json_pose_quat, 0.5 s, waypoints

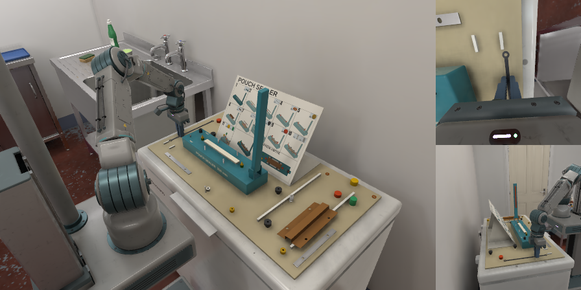R 466 425 21, 0 0 -100, 0 100 0, 7. Base. Camera -73 -601 764, 48 66 -58, 78 -62 -6
{"arm": {"position": [0.466, 0.425, 0.021], "rotation": [0.000, -0.002, 1.000, 0.000], "gripper": 0.007}, "base": [0.000, 0.000, 0.000]}

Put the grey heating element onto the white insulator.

{"arm": {"position": [0.463, 0.425, 0.037], "rotation": [0.000, 0.007, 1.000, 0.000], "gripper": 0.004}}
